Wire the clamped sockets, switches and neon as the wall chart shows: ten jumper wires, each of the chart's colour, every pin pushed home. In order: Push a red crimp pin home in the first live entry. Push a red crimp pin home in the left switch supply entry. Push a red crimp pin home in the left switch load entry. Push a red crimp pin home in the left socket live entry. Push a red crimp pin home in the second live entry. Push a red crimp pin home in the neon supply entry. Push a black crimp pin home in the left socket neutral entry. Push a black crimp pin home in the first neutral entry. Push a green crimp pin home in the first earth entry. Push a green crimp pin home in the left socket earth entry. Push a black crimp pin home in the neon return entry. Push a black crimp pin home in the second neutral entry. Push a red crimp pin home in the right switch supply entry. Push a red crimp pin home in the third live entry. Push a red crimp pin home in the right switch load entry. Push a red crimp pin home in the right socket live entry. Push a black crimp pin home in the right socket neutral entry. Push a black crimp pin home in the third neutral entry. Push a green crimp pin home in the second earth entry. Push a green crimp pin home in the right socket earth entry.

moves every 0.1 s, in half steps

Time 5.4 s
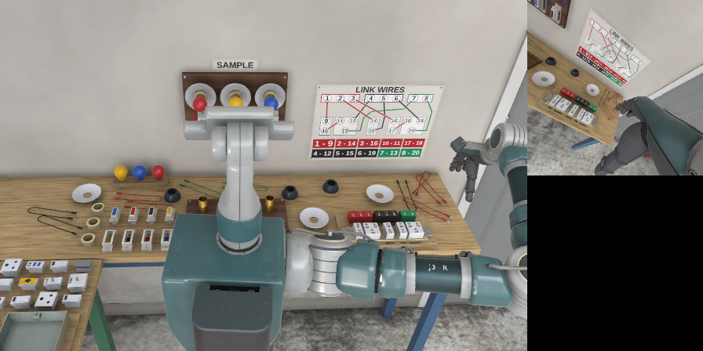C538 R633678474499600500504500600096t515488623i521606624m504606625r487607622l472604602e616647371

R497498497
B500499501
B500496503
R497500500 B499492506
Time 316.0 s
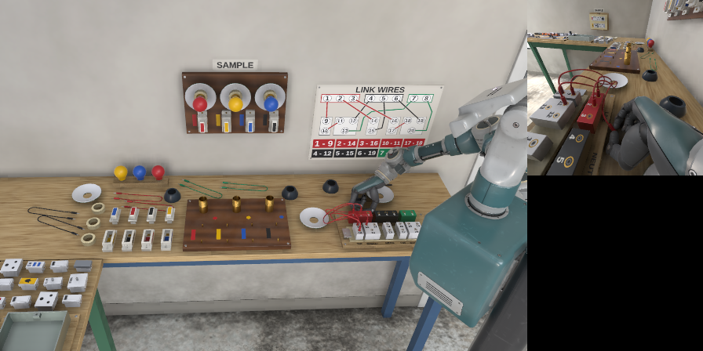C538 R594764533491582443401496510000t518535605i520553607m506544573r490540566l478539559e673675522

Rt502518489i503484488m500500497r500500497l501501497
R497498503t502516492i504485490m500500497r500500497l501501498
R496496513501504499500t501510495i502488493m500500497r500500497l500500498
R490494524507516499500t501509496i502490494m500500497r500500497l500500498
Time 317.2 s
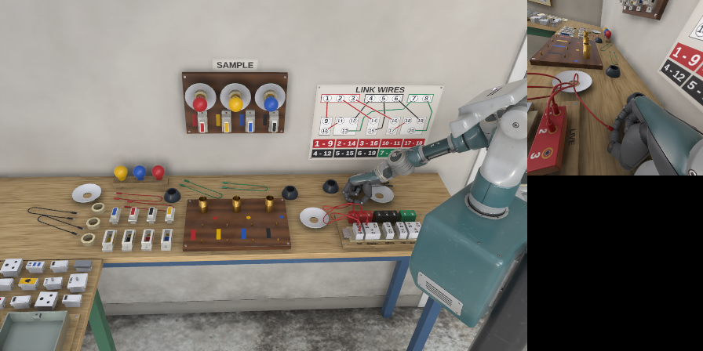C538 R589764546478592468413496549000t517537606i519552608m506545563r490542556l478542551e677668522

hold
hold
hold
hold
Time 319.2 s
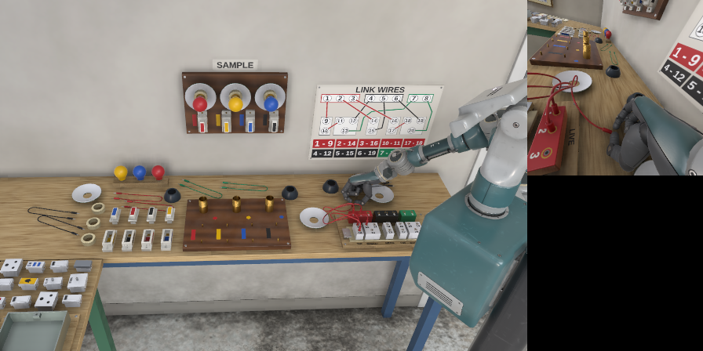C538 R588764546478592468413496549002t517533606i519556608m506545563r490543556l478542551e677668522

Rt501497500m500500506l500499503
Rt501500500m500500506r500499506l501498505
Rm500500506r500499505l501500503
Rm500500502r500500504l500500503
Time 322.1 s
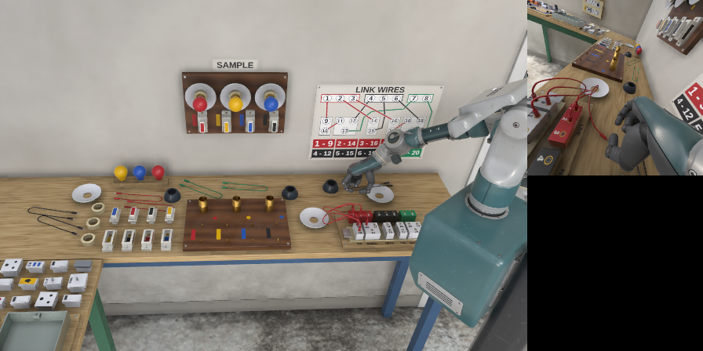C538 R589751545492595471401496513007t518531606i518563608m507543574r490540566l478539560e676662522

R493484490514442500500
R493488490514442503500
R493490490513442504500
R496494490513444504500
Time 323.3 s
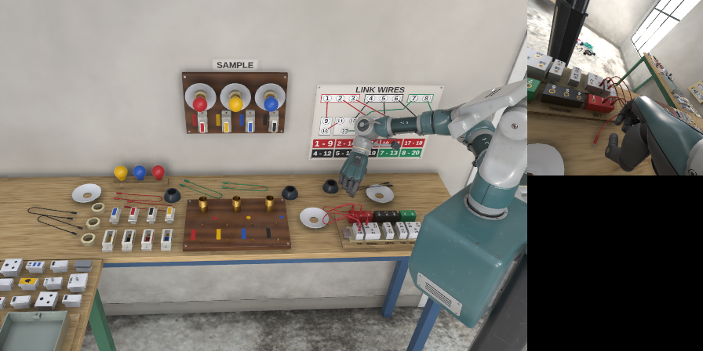C538 R587748541496600493464492407007t518531606i518563608m507543574r490540566l478539560e656667527

R499498490504444513500
R497500492502442513500
R497500492500442514500
R497500492499444513500
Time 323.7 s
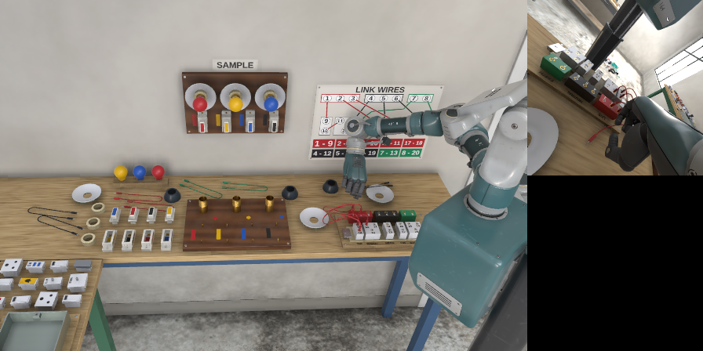C538 R586748540489599491501491400007t518531606i518563608m507543574r490540566l478539560e649669528

R499500490497444511500
R497500492496444513500e453498499
R499500493496444513500e453494499
R499500493494444511500
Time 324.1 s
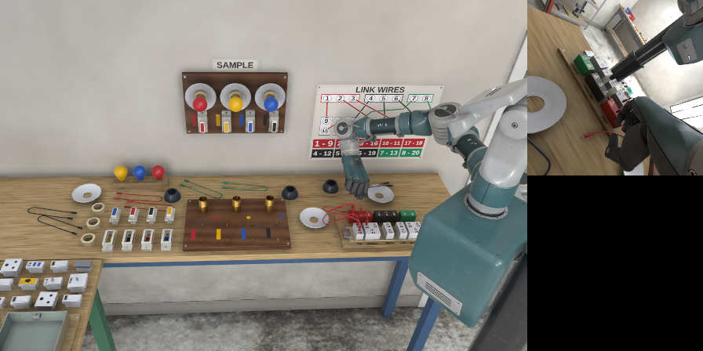C538 R585748538485597483541491409007t518531606i518563608m507543574r490540566l478539560e641669528

R499506493493444510500
R499510493493450507500
R497514494494458506500
R499520496496470504500
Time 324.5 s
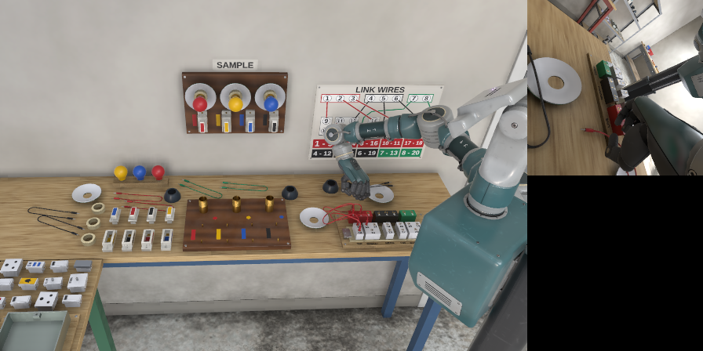C538 R585750537487595472571490431007t518531606i518563608m507543574r490540566l478539560e633671527

R500524494496480501500
R501516496497490500500
R500506497
hold
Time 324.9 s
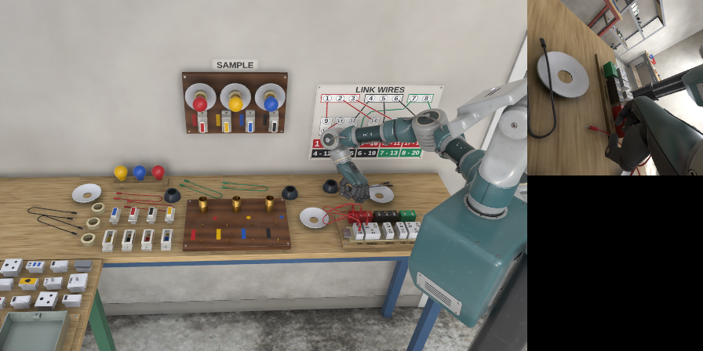C538 R585754537489594469578489438007t518531606i518563608m507543574r490540566l478539560e630673526

hold
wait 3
R503508500508498494500
R504518504518496487500
R506532506527492479500
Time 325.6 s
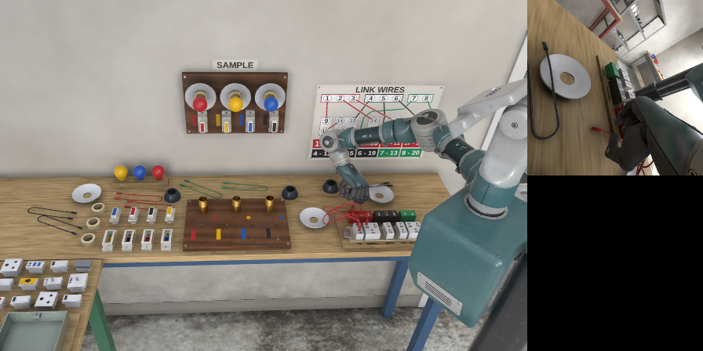C538 R586756538493596475578489438007t518531606i518563608m507543574r490540566l478539560e628673525

R507538507530492479500
R506536506523494483500
R506528503515496490500
R503520500
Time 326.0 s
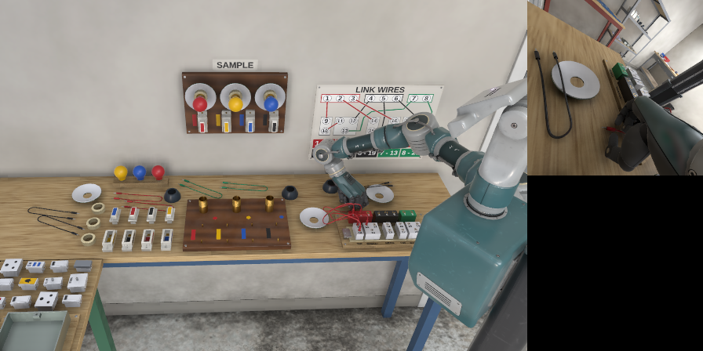C538 R587763540506599491580489441007t518531606i518563608m507543574r490540566l478539560e623676524

R501512499503500497500
R500506497
Rt500499501
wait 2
R501498496t500504501i501495500
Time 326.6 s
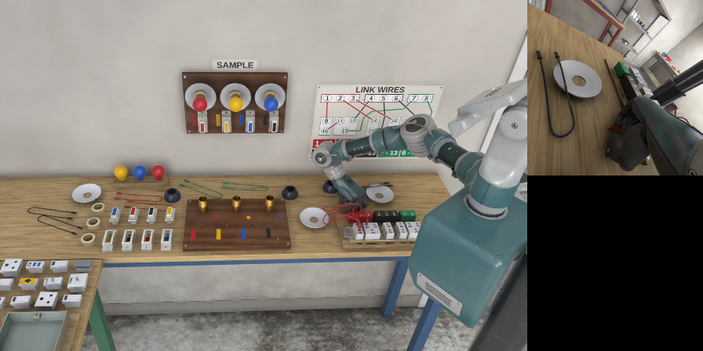C538 R587765540507599492580489440006t517532605i518563608m507543574r490540566l478539560e622677523

R501494496
Ri500495500
Rt500502500i500495500
Ri500495500
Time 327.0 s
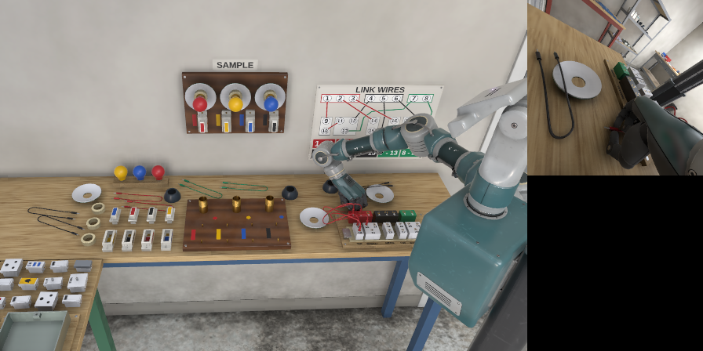C538 R588764540507599492580489440000t517536606i518557608m507543574r490540566l478539560e622676524

Rt500501500i501495500
Rt500502500i501495500
Rt501503498i501496497
Rt502514491i503487490m500500497r500500497l501501498
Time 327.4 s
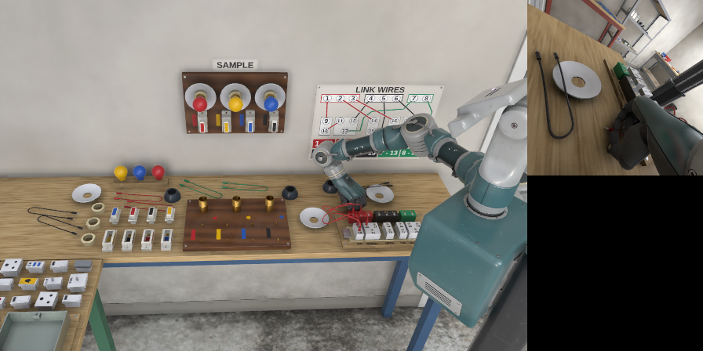C538 R588764540507599492580489440000t518537606i519553608m507543574r490540566l478539560e622676524

Rt504523483i505480482
R500494497t504524482i506478481m500500497r500500497l501501497
R500488497t504525481i506477480m500500497r500500497
R500480497t503525481m500500497r500500497l500500498
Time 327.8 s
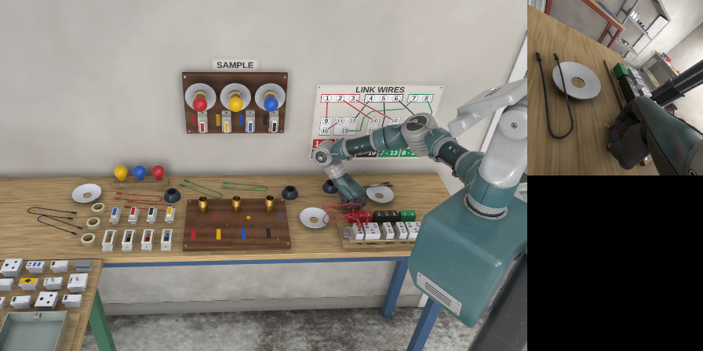C538 R588763540507599492580489440000t519538605i519552607m507543570r490540563l479540557e623675524

R501474496i506476481m500500497r500500497l500500498
R501470496t503526481i506476480m500500497r500500497l500500498
R501472496
R500482497t504526480i507475478m500500497r500501497l500501498
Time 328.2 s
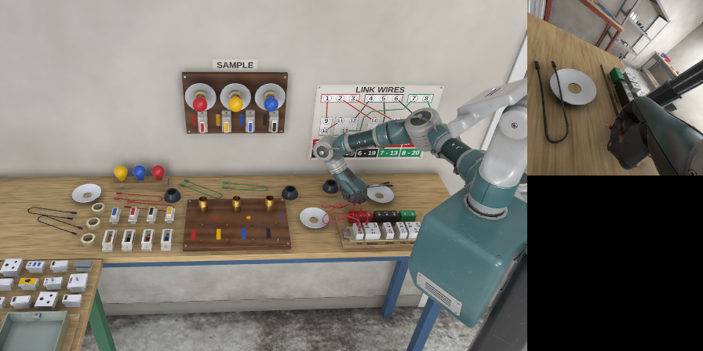C538 R588758540507599492580489440000t518539606i519552608m507543567r490540559l479540554e625672525

hold
hold
Rm500501498r500501499l500501498
hold
hold
Rm500501499r500501499
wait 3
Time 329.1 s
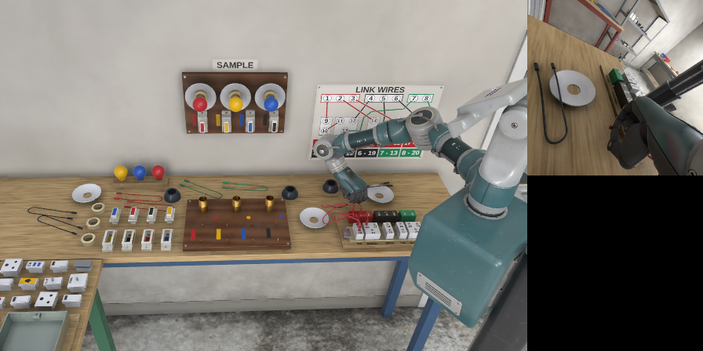C538 R588757540507599492580489440000t518539606i519552608m507545563r490542556l478542551e625672525

hold
hold
hold
hold
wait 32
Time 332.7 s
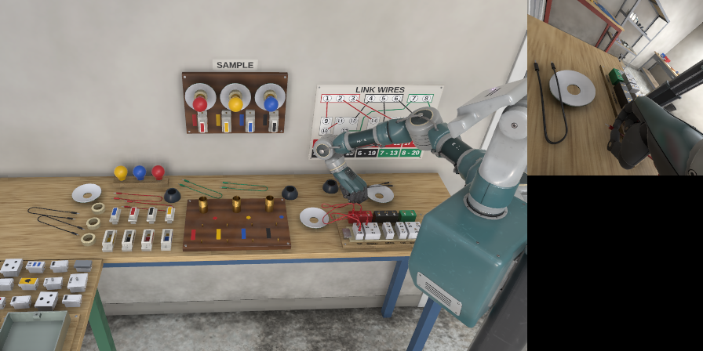C538 R588757540507599492580489440000t518539606i519553608m507545563r490542556l478542551e625672525

hold
hold
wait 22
R500476494499504501500e507484501
R503450491496508504500e521470507
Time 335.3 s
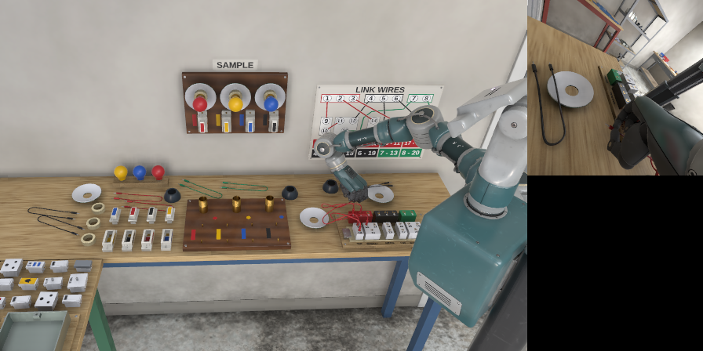C538 R588756540507599491579489440000t518539606i519553608m507545563r490542556l478542551e625670525

R508424486493516510500e544454512
R515412479489526514500e568454514
R521414470485540521500
R528428463480550528500
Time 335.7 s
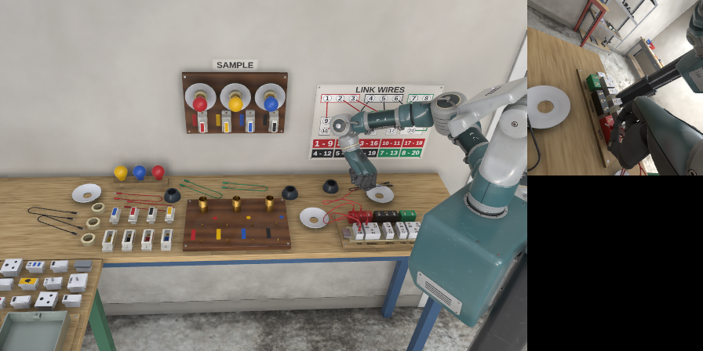C538 R591737535491598483564492424000t518539606i519553608m507545562r490542556l478542551e640661528

R531454457479556533500
R529474456480556537500
R529490456486556540500
R531496455490558541500
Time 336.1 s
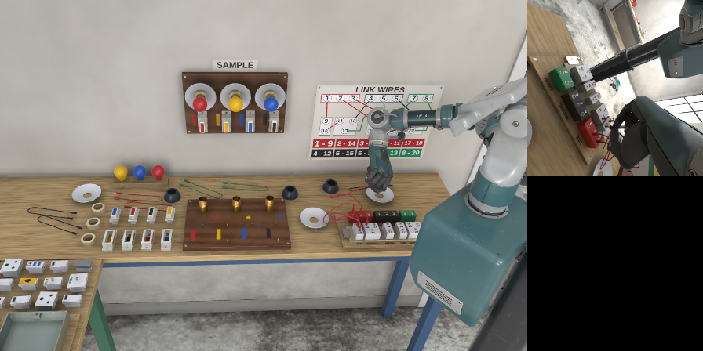C538 R595732528462591481535495407000t518539606i519553608m507545562r490542556l478542551e669661524

R532502453493558541500
R529508453497556540500
R529518453503556540500
R528526455507554541500
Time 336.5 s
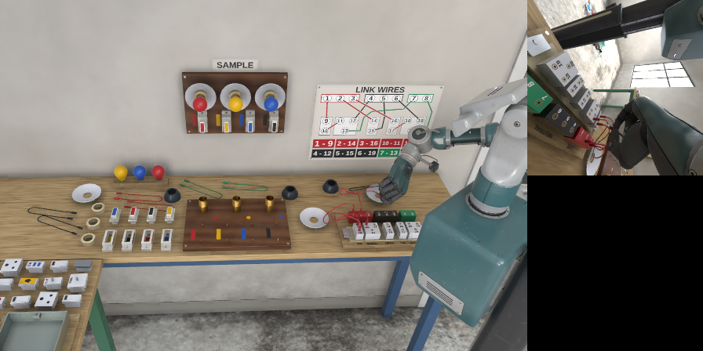C538 R601733518431573505491498400000t518539606i519553608m507545562r490542556l478542551e698665510

R527534459509548537500
R521542464510540530500
R517542474509530520500
R513534482507520513500
